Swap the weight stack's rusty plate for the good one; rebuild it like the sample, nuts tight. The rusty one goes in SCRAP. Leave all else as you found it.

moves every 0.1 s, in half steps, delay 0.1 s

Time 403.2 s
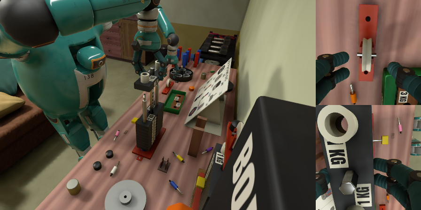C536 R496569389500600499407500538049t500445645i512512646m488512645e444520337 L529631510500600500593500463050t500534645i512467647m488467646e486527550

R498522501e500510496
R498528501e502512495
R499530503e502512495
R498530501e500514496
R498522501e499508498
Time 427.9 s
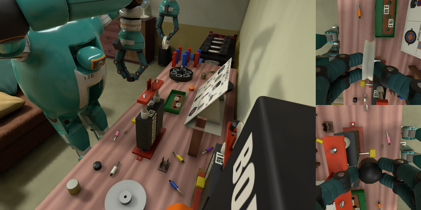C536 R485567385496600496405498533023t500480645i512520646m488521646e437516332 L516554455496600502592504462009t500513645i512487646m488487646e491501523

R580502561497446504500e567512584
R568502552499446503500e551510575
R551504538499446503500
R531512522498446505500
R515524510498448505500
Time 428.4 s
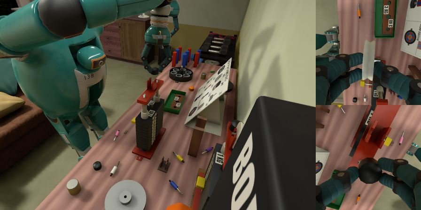C536 R504567400496600492402494483023t500480645i512520646m488521646e454519353 L516554455496600502592504462009t500513645i512487646m488487646e491501523

R506528503499458503500
R503528501499470503500
R498518501500484500500
R498506501500494500500
hold
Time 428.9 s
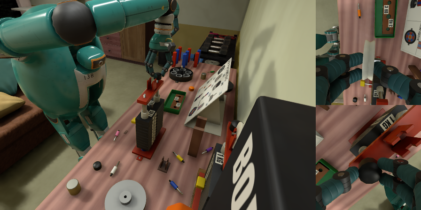C536 R507574401495599490413491451023t500480645i512520646m488521646e456524355 L516554455496600502592504462009t500513645i512487646m488487646e491501523

hold
R502506499
R503510501
R501512502
R500510500
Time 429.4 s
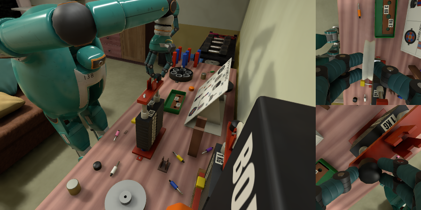C536 R507575401495599490414490450023t500480645i512520646m488521646e457524355 L516554455496600502592504462009t500513645i512487646m488487646e491501523

hold
R500502500
hold
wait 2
R500504500
R500506500500508500500
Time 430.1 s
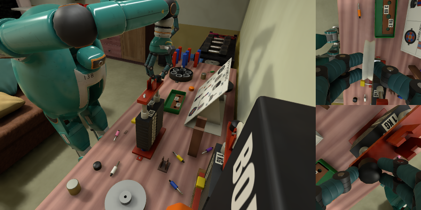C536 R507576401495599490414490451023t500480645i512520646m488521646e457525355 L516554455496600502592504462009t500513645i512487646m488487646e491501523

R500504500500548496500e497492499
R500500500500590491500
R500500500497610490500
R500502500497614490500e496486497
R498502501496616489500
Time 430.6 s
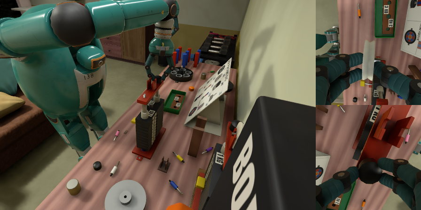C536 R507577400494599492400495504023t500480645i512520646m488521646e456524354 L515554455496600502592504462009t500513645i512487646m488487646e491501523

R499500503496616489500
R501500502496616489500e495484498
R501500502496614489500
R501500502496614489500e493480499
R501500502496616489500
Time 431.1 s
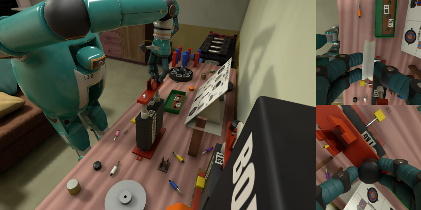C536 R506577400496600494456504590023t500479646i512519645m488520646e454520353 L515554455496600502592504462009t500513645i512487646m488487646e491501523

R501500502496616489500e493478504
R503500501496616489500i500491498m500490497
R503500501496616489500e493476508
R503500501496616489500
R503500501494616490500e493474513
